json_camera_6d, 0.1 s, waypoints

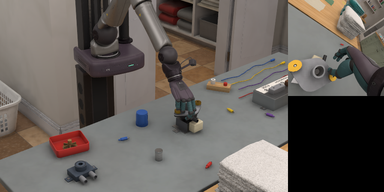R 162 69 1887, 0 89 46, 50 40 -77, 36, tips 25 21 124, 24 73 125, 6 72 125, -10 41 66, -21 39 59. Base. Camera 1014, 0 -89 -45
{"arm": {"position": [0.162, 0.069, 1.887], "rotation": [0.868, -0.224, 0.443, 0.496, 0.398, -0.771], "gripper": 0.036, "thumb": [0.025, 0.021, 0.124], "index": [0.024, 0.073, 0.125], "middle": [0.006, 0.072, 0.125], "ring": [-0.010, 0.041, 0.066], "little": [-0.021, 0.039, 0.059]}, "base": [0.000, 0.000, 0.000]}

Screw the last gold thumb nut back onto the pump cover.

{"arm": {"position": [0.137, 0.072, 1.884], "rotation": [0.860, -0.229, 0.456, 0.511, 0.395, -0.764], "gripper": 0.031, "thumb": [0.013, 0.026, 0.124], "index": [0.024, 0.073, 0.125], "middle": [0.005, 0.073, 0.126], "ring": [-0.010, 0.041, 0.066], "little": [-0.021, 0.039, 0.060]}, "base": [0.000, 0.000, 0.000]}
